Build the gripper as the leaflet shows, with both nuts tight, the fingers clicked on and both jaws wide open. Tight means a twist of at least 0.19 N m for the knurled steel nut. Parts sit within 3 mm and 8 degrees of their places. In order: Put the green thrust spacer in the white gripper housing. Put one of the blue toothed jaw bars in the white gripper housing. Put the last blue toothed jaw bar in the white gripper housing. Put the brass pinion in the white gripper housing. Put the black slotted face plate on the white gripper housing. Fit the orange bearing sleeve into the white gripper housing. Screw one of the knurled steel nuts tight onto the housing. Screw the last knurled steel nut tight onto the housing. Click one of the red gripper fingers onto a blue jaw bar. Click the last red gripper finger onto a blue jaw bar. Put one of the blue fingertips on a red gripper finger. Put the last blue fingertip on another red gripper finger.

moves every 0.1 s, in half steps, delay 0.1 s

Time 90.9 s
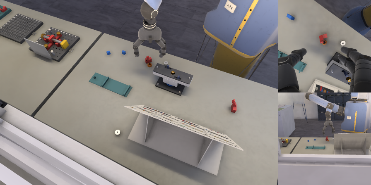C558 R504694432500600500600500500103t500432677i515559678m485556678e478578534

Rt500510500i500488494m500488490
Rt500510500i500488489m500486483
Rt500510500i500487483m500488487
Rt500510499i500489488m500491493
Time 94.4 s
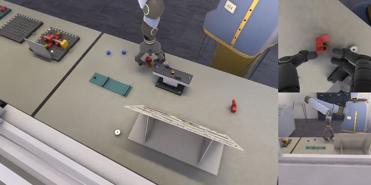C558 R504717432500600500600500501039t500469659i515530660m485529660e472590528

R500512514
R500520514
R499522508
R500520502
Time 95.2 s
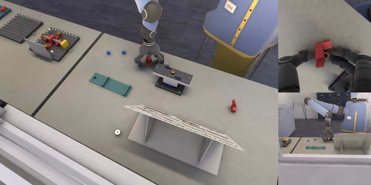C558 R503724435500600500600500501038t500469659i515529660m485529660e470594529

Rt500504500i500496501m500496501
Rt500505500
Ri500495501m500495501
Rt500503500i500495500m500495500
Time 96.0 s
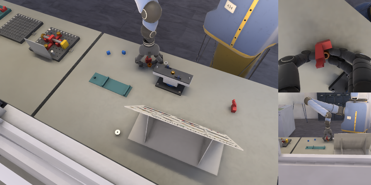C558 R503724435500600500600500501022t500476658i515520659m485519660e470595529

Rt500504501i500496501m500496501
Rt500504501i500496501m500496501
Rt500499500i500501500m500499500
Rt500501499i500499499
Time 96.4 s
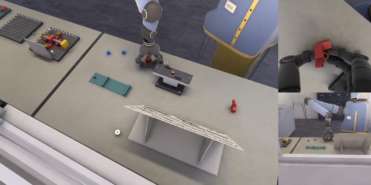C558 R503724435500600500600500501017t500478659i515518660m485517660e470594529

Rt500503498i500498499m500498499
Rm500498499
Ri500497499m500497499
Rt500503499
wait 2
R502498500
R502494500e502494500
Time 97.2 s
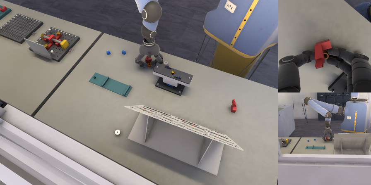C558 R503724435500600500600500501017t500478658i515518659m485517659e470595529

R502490500
R504486498
R505484493
R505484489
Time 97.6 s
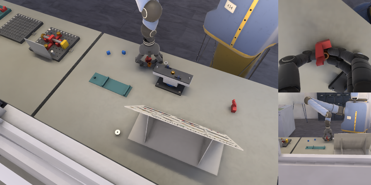C558 R503722435500600500600500501017t500478658i515518660m485517660e470593529

R500486486
R494490483
R484492482
R476494485
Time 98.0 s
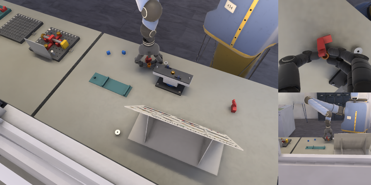C558 R501720431500600500600500501017t500478658i515518660m485517660e471592527

R474494487
R474494487
R476494485500500502500
R478494485e503498490
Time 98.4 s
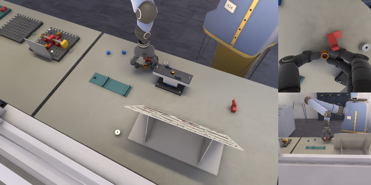C558 R495719428500600500600500501017t500478658i515518660m485517660e471592526

R480494484e503498490
R478494483500502500500e499502492
R471492475500510500500e498504486
R464490468498520502500
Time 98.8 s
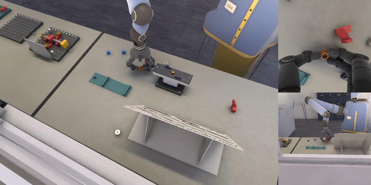C558 R490719424500600500600500499017t500478658i515518660m485517660e471591524

R466492468498540502500
R473492473500556500500
R479494478500562500500e496514484
R483494480498564502500e497512488
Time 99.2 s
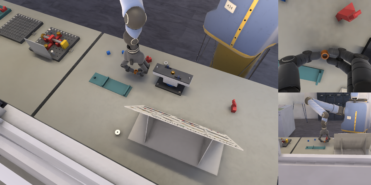C558 R482718417500600500592500460017t500478658i515518660m485517660e471594519

R488492481498564502500e495516489
R490492483500562500500e495516489
R490494483500562500500e496514486
R492494483498562500500
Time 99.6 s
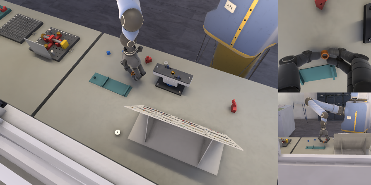C558 R479717413500600500562500422017t500478658i515518660m485517660e470596517

R494494481498564500500
R494494481500564500500e504498479
R494496481500562500500e511480474
R494494481500562502500e504496479
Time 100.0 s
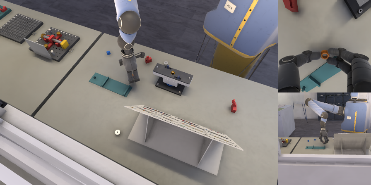C558 R476716409500600500519500402017t500478658i515518660m485517660e471595513

R494494481500564502500e496514484
R493496479498564500500e496518484
R493498477498564500500e498514482
R495498476498562500500e507494473
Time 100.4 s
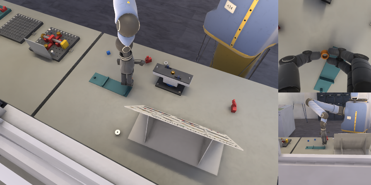C558 R474716404500600500470500405017t500478658i515518660m485517660e471597509

R495498474498558500500e509490471
R497498472500552500500
R497502474500540500500
R497502476498528502500
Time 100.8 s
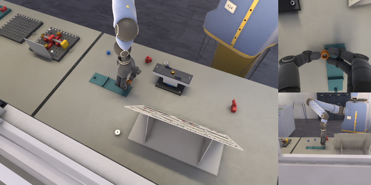C558 R473717399500600500436500424017t500478658i515518660m485517660e472597503

R498500480498516502500
R500500486500508500500
hold
R502498498
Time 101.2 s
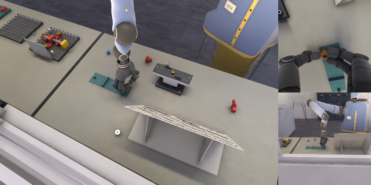C558 R472717395500600500429500429017t500478658i515518660m485517660e472598501

hold
hold
R504496500
hold
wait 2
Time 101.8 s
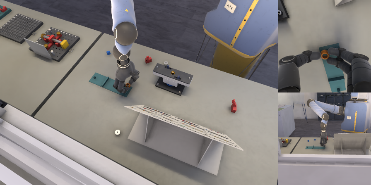C558 R472717395500600500430500429017t500478658i515518660m485517660e472598500

R502500500
R504504500
R504504498
R504504498
R504504500
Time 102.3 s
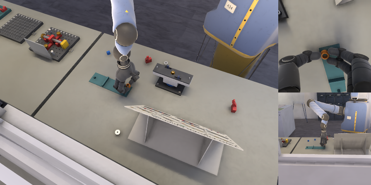C558 R472718395500600500430500429017t500478658i515518660m485517660e472599500

R504504500
R502504500
R502504500
R502502500
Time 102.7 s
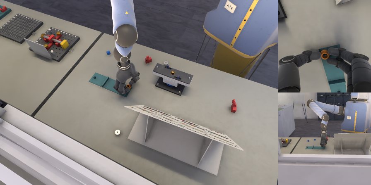C558 R473720395500600500430500429017t500478658i515518660m485517660e471600500

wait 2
Rt500501500i500498499m500498499
Rt500500501i500499500m500500501
Rt500498500i500502500m500502500
Rt500497500i500503500m500503500
Rt500496500i500505500m500504500
Rt500493500i500507500m500509500
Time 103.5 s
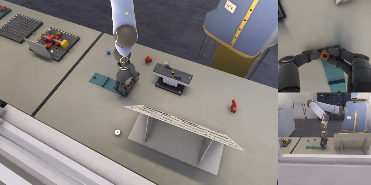C558 R473720395500600500430500429020t500477658i515520659m485519660e471600500

Rt500492501i500508501
Rt500496501i500508501
Rt500500501
Ri500506501
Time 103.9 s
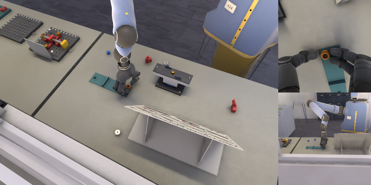C558 R473720395500600500430500429034t500470658i515525659m485526660e471600500

Ri500504502
Rt500501500
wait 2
R502492500i500502503
R502484500e504490498
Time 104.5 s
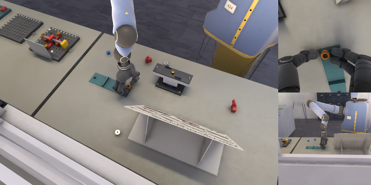C558 R472720395500600500430500429034t500471659i515529660m485527660e471600500

R504470500i500500501
R504454502i500497499
R504448502
R502454500
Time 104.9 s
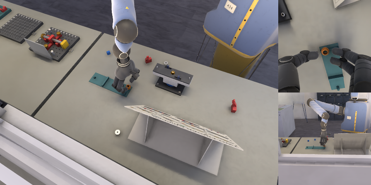C558 R473712395500600500430500429034t500471659i515528661m485527660e473595501

R502462500i500499499
R504474500
R504482500e505492495
R502490500e503494496
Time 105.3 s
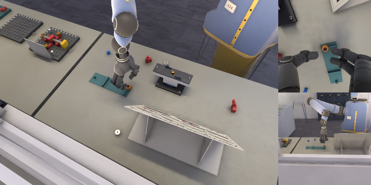C558 R473706395500600500430500429033t500471659i515527660m485527660e474592502

hold
hold
R504496500
hold
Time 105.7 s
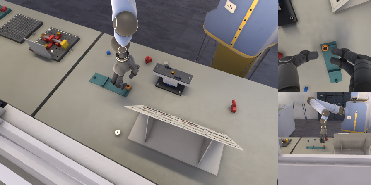C558 R472706395500600500430500429033t500471659i515527660m485527660e474591502

hold
R502498500
hold
hold
R502496500
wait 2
R502498500
hold
Rt500493507i500507507m500508507
Rt500476517i500527518m500527518
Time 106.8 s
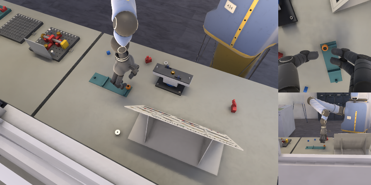C558 R472705395500600500430500429036t500470660i515529662m485529662e474591502

Rt500452519i500549519m500549519
Rt500451511i500552509m500552509
hold
Rt500481497i500516498m500517498
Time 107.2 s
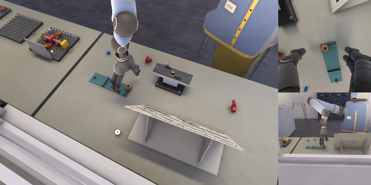C558 R472705395500600500430500429146t500417679i515585679m485585679e474591502

Ri500506499m500506499
hold
Rt500503500i500496500m500496500
R502494500494502499500t500512500i500488500m500488500
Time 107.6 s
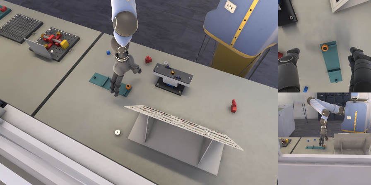C558 R472705395500600500430500429152t500408677i515591678m485590678e474591502

R502490502488504497500
R503492506479504494500t500510499i500490499m500490499
R503496506471504491500t500507499i500490499m500490499
R501500506465506490500t500506500i500489500m500489500
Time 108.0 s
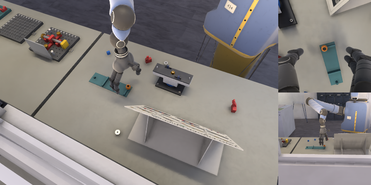C558 R472704395503599488428494431132t500422677i515576678m485576678e471594510

R501502506464508488500t500506500i500488500m500488500
R502502504464506488500t500507500i500488500m500488500e481560607
R504502503464506488500t500507500i500488500m500488500
R504502503464506488500t500508500i500488500m500488500
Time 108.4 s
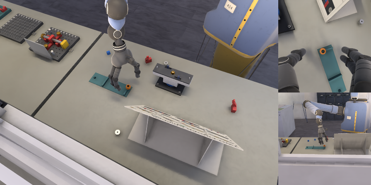C558 R472705396509593463423483438108t500431677i515561678m485561678e466605533

R503504506464506488500t500508500i500488500m500488500
R500504504464504486500t500509500i500488500m500488500
R500506504464504486500t500509500i500488500m500488500
R502506504464504486500t500510500i500488500m500488500
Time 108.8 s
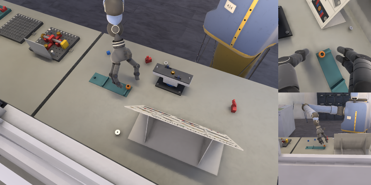C558 R472705396515579441419475447084t500440677i515547678m485547678e465620553

R502508504464504486500t500509500i500488500m500488500e510570583
R502508504464504486500t500511500i500488500m500488500
R504510503466504486500t500512500i500495500m500495500
R502510504468504486500t500512500i500495500m500495500
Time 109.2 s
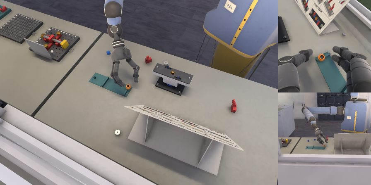C558 R473707396520558421414472457055t500455677i515532678m485532678e467637572

R502510504470502487500t500512500i500497500m500497500
R502510504474502489500t500501500i500499500m500499500
R502508502479502492500t500503499i500495499m500495499
R502508500485502494500t500504500i500499500m500499500
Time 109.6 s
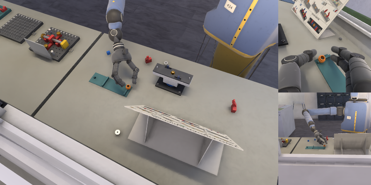C558 R472709397522543412411472464045t500463677i515530678m485530678e469645579

R504510500491500495500
R504506500t500505500
R502504500498500500500t500502499i500499500m500499500
R502500500t500502500i500501500m500501500
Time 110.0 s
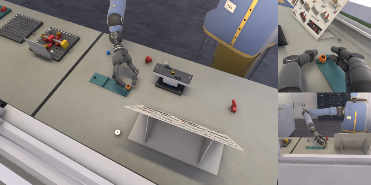C558 R472711397523538410410472466037t500469677i515528678m485528678e470650580

Rm500501500
hold
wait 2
R504504500498498504500i500499500m500499500
R504510500497498506500e497500494
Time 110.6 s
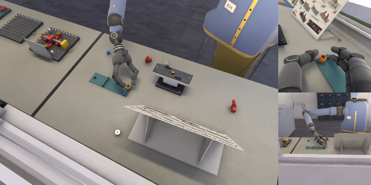C558 R472711397523537410410472466037t500470677i515529678m485529678e470650580

R504516500499498506500e497500494
R504518500
R502516500
R502510500
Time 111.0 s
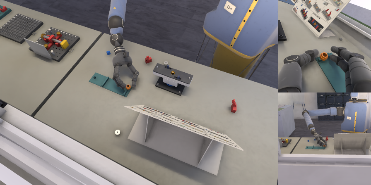C558 R473715397523537410412468465036t500470677i515528678m485528678e469650579

R504504500
R504500500
hold
R502498500t500505500i500495500m500495500
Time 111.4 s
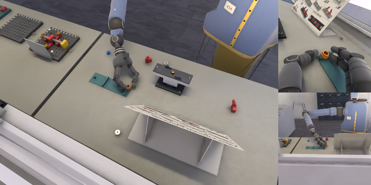C558 R473717397523537410412468465036t500470677i515528678m485528678e469651579

hold
Rt500505500i500495500m500495500
Rt500505500i500495500m500495500
Rt500505500i500495500m500495500
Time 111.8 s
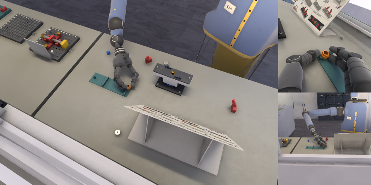C558 R473717397523537410412468465026t500475677i515523678m485523678e469651579

Rt500505500i500495500m500495500
Rt500500499i500495500m500501500
Rt500500499i500495500m500500499
Ri500495500
